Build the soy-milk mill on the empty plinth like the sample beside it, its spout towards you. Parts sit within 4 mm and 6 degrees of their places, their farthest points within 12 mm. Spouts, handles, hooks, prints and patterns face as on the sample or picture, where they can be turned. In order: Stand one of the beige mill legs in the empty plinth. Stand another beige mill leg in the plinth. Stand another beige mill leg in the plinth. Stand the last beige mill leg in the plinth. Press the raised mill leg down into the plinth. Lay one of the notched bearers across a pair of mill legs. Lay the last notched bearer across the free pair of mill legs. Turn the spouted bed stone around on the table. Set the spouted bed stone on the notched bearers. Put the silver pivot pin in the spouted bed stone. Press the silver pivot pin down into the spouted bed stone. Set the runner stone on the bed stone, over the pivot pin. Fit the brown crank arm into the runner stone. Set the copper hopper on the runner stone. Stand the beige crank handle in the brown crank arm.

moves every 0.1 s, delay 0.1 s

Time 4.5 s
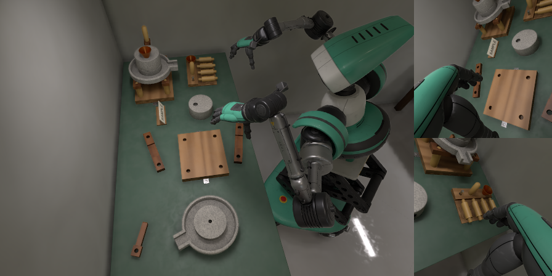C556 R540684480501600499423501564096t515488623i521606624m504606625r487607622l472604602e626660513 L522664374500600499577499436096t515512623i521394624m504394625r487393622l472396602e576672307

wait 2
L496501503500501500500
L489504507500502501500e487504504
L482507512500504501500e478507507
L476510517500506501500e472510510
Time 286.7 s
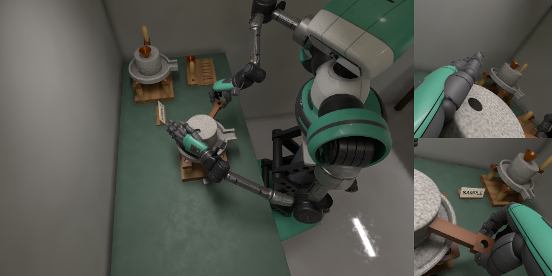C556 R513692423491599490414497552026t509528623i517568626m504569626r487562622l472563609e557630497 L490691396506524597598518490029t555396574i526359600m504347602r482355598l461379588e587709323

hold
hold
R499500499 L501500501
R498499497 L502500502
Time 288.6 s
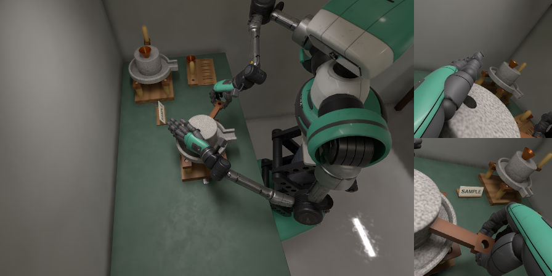C556 R514692422491599491416497554025t508528623i517568626m503570626r486562622l472563609e555631496 L491691398506524597598518489029t555396574i526359600m504347602r482355598l461379587e587709322

hold
hold
R500498495500501500500 L505501505
R500497495501503499500 L506501506
R500496495501503499500
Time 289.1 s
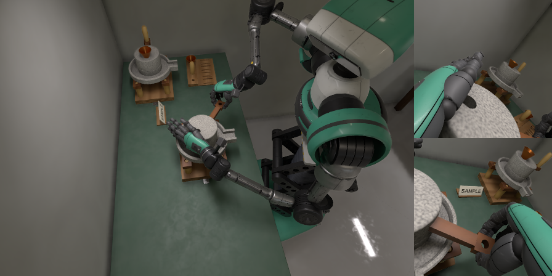C556 R514692422491599491417497555025t508528623i517568626m503570626r486562622l472563609e555630495 L491691398507524597598518489029t555396574i526359600m504347602r482355598l461379587e587709322

R501496495501502499500
R501498495499502501500
R500501496496501502500
R500503496495500503500
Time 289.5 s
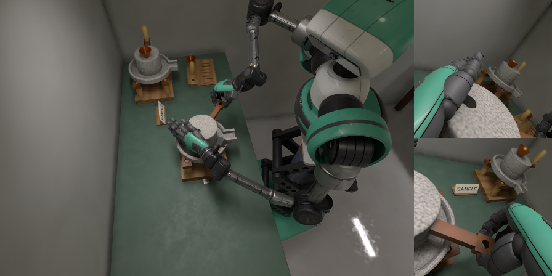C556 R514691421492599494420497559025t506528623i517568626m503570626r486563623l472563609e553630493 L491691398507524597598518488029t555396574i526359600m504347602r482355598l461378587e587709321

R500502497496499503500
R500500496498499501500
R500498496500499499500
R500497495501499498500t511540481m501484494r501496499
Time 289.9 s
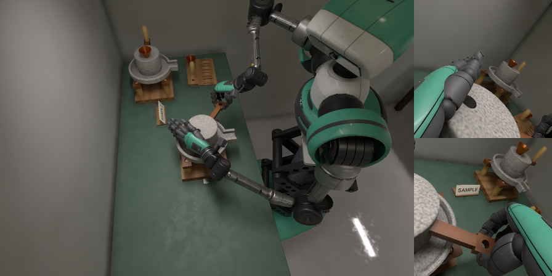C556 R514693421489599490420497560025t506529623i517568626m503570626r486563623l472563609e554631494 L491691398507524597598518488029t555396574i526359600m504347602r482355598l461378587e587709321

R499496496501499499500 Ll499498497
hold
hold
R500498496 Ll500498498
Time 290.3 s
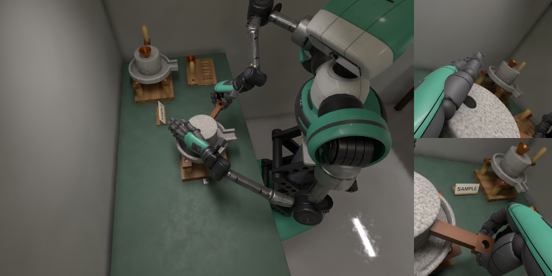C556 R514692421491599492420498560025t506528623i517568626m503570626r486563623l472563609e553631493 L491691398507524597598518488029t555396574i526358600m504347602r482355598l460378587e587709321

hold
hold
R500497495500499500500e497495495 Ll500499498
R501496494501499499500
R501498494500499500500
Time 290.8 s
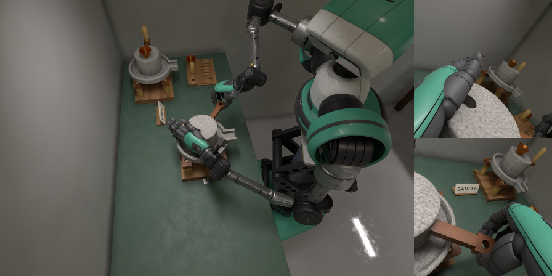C556 R515692421491599492420497560025t506528623i517568626m503570626r486563623l472563609e553630493 L491691398507524597598518488029t555396574i526358600m504347602r482355598l460377585e587709321

R501500494497499501500 L505501505l500499499
R501502494496499502500
R501502494496499502500 Ll499498498
R500499493498499501500 Ll499499498
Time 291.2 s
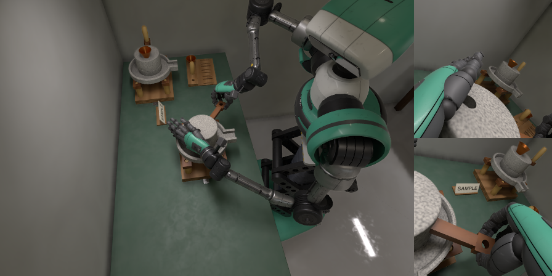C556 R515692421490599491420498560025t507528623i517568626m503570626r486563623l472563609e553631493 L491691398507524597598518488029t555396574i526358599m504347602r482355598l461377585e587709321

R500497493500499500500 Ll499499498
R500496493
R500497494500498500500t513541480r502498499 Ll500499498
hold
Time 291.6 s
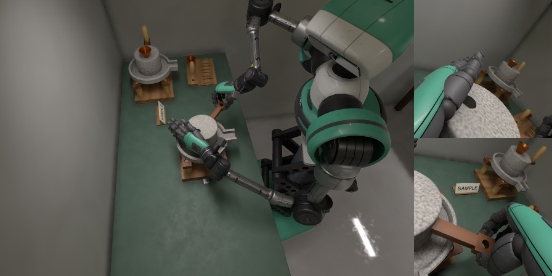C556 R515692420491599492420498560025t507528623i517568626m503570626r486563623l472563609e552630492 L491691398507524597598518488029t555396574i526358599m504347602r482355598l460378587e587709321

R499498494
hold
R499497493500501500500 L507502506l500498498
R500495492502503499500 L508502506
R500495492502503499500 Ll499498497
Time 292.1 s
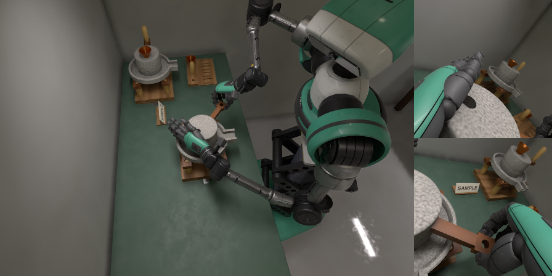C556 R515692420491599492421498561025t508528623i517568626m503570626r486563622l472563609e552630492 L491691398507524597598518488029t555396574i526358599m504347602r482355598l461379587e587709321

R500497492500503500500
R500500493497502501500 L507502507
R500502494496501503500
R500502495496500503500 Ll500498498
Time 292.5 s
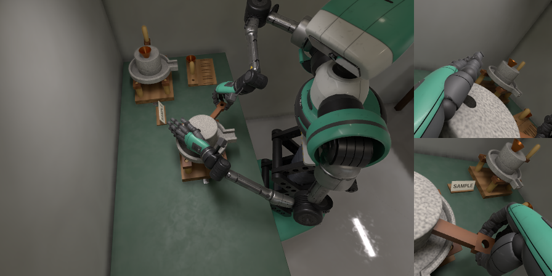C556 R516691419492600495424498565025t508529623i517568626m503570626r486563622l472563609e550630489 L491691398508524597598518488029t555396574i526358599m504347602r482355598l460379587e587709321

R500501495497499502500
R499498494499499501500 Ll500498497
R498496494501499500500
Ll500499498
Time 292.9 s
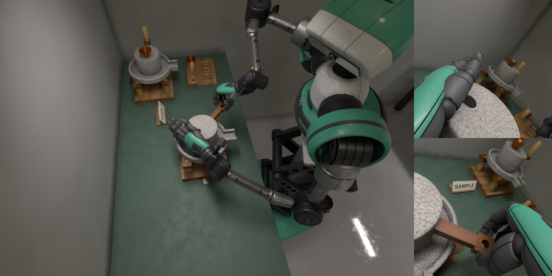C556 R516692419490599492424498565025t508529623i517568626m503570626r486563622l472563609e550631490 L491691398508524597598518488029t555396574i526358599m504347602r482355598l460377586e587709321

R499497494500499500500 Ll500498498
hold
hold
R497499495 Ll499499498
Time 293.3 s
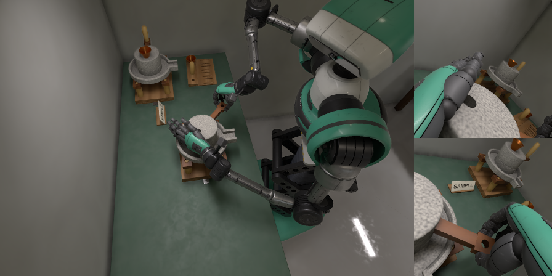C556 R516692419491599494425497566025t508529623i517568626m503570626r486563622l472563609e550631489 L492691398508524597598518488029t555396574i526358599m504347602r482355598l461377586e587709321

R495499494499498501500 L506502508
R494499493
R494499491 Ll500499499
R494498490
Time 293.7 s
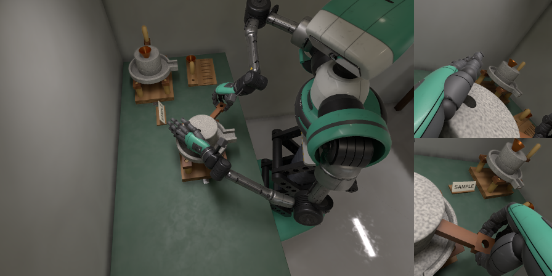C556 R515692419491599494424497565025t508529623i517568626m503570626r486563622l472563609e549631488 L492691398507524597598518488029t555396574i526358599m504347602r482355598l460378587e587709321

R495498491 Ll500498498
R496498492 Ll500498498
hold
hold
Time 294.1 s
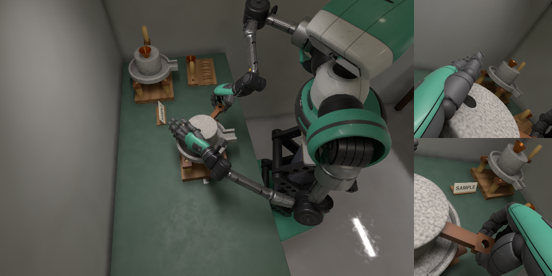C556 R514692417491599494424497565025t508529623i517568626m503570626r486563622l472563609e548631487 L492691398507524597598518489029t555396574i526358599m504347602r482355598l460376585e587709321

hold
R496499493498498500500 Ll500501501
R495499492
R494499490499498501500 L505502508
R495498489
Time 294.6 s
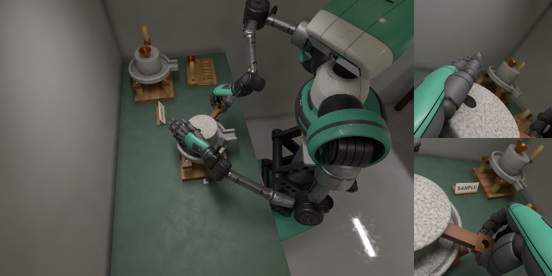C556 R513692417492599494424498564025t508529623i517568626m503570626r486563622l472563609e548631487 L492691398507524597598518489029t555396574i526358599m504347602r482355598l460377585e587709321

R495498490 L506502509
R495498491e497496494 L506502510
R496499492
hold
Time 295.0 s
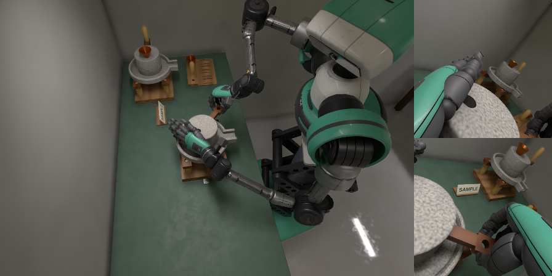C556 R512692415492599494423497564025t507529623i517568626m503570626r486563622l472563609e547631485 L491691398507524597598518489029t555396574i526358599m504347602r482355598l460377585e588709321

hold
hold
R498499495 L505502508
R499499498499497500500 L503501505
R501500501 L501501502
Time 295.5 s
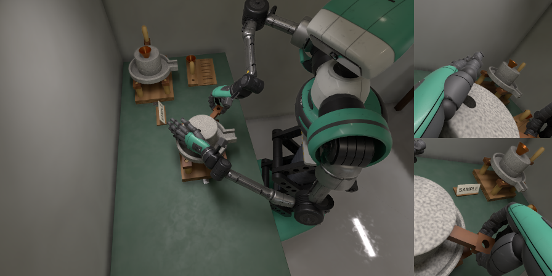C556 R512692415491599494423497564025t507529623i517568626m503570626r486563622l472563609e547630485 L491691398507523597598518489029t555396574i526358599m504347602r482355598l460377585e588709321

R502500503500497500500 L499500498
R501500503 L496496490
L493492482
L491488477
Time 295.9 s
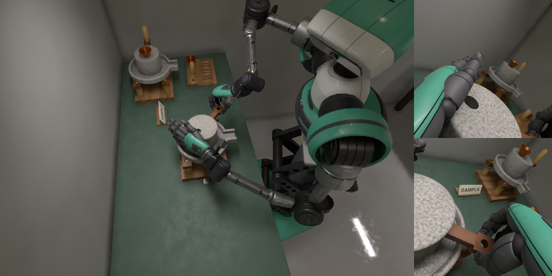C556 R512692416492599494421497561026t510528623i518568626m504569626r487562622l472563609e548630486 L491691396507524597598518489029t555396574i526357598m504347602r482355598l460377585e587709321

L491488476
Rt508541480r500499500 L493490480
L495493486
L498496493
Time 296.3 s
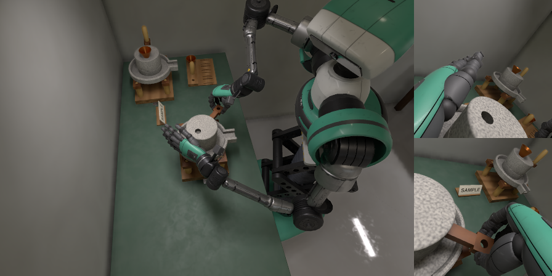C556 R512692416492599494421497561026t510528623i518568626m504569626r487562622l472563609e548630487 L487686387506524597598518489029t555396574i526357598m504347602r482355598l460377585e584707316

hold
hold
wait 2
R498500503500497500500
R495500504500494500500
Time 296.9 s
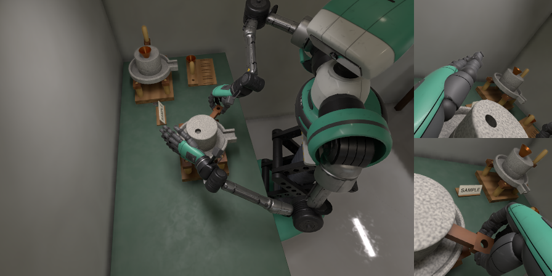C556 R512692416492599494421497561026t510528623i518568626m504569626r487562622l472563609e548630487 L487685385506524597598518489029t555396574i526357598m504347602r482355598l460377585e584707315

R490500506500490500500
R487500507500487500500 Li500498498
R483500508500483500500
R481500507500481500500 Li501498497
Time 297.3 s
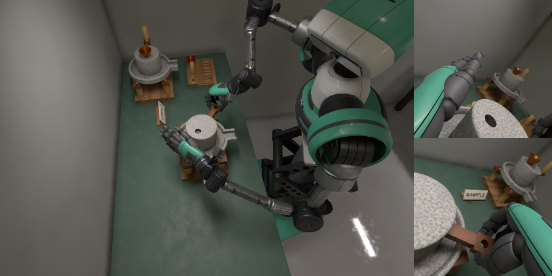C556 R509692418493599492414498550026t509528623i518568626m504569626r487562622l472563609e552630491 L487685385506524597598518489030t555396574i526357598m504347602r482355598l460377585e584707316

R479499506500480500500t507541480e515497517
R479499505500480501500 Li500501500
R479499504500481501500 Li500501501
R480499503500482500500
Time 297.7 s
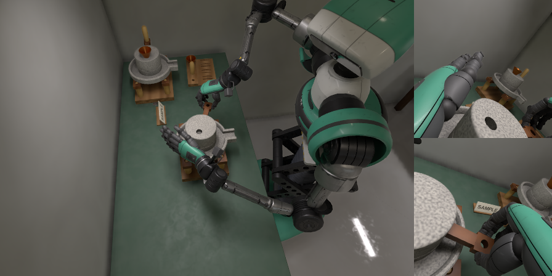C556 R501692420495599491403497525026t509528623i518568626m504569626r487562622l472563609e558630498 L487685385506524597598518489030t555396574i527355595m504347602r482355598l460377585e584707315

R483499501499484500500
R485499500499487500500
R489499500500490500500
R492499500500492500500
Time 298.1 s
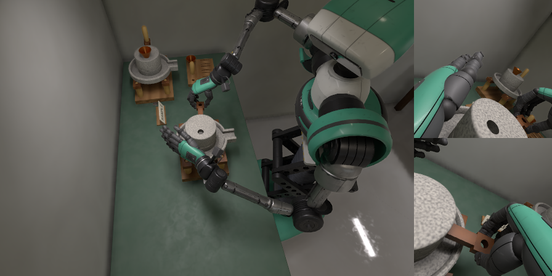C556 R494692420497599489400497502026t509528623i518568626m504569626r487562622l472563609e560631501 L487685385506524597598518489030t555396574i527356596m504347602r482355598l460377585e584707315

R495500500
R498500500
hold
hold
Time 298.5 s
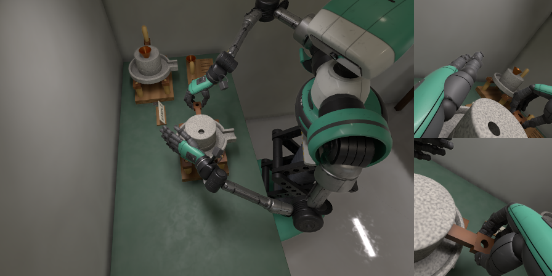C556 R492692420498599488400497495025t509528623i518568626m504569626r487562622l472563609e560631501 L487685385506524597598518489030t555396574i527356596m504347602r482355598l460377585e584707315

R500500500500495500500
R501500500500491500500
R501500499500493500500
R502500497t505541480
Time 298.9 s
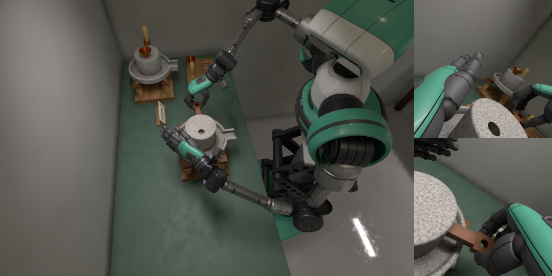C556 R492692420498599488401497487026t511528623i517568626m504569626r487561622l472563609e561631502 L487685385506524597598518489030t555396574i527356596m504347602r482355598l460377585e584707315

hold
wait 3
R501500500
R500500500t502532487i502477492m501489496r500501500
Rt500512497i501492498m500496499r500501500e500497500
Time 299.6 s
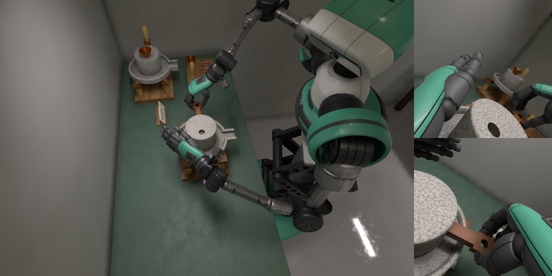C556 R492692420498599488401497487026t510528623i517568626m504569626r487561622l472563609e561631502 L487685385506524597598518489030t555396574i527356596m504347602r482355598l460377585e584707315

Rt500499500i500501500m500501500
R501500500t500499500i500501500m500501500r500502500l500502500
Rt500498500i499501500m500502500r500503500l500503500
Rt500498500i499502500m500502500r500503500l500504500
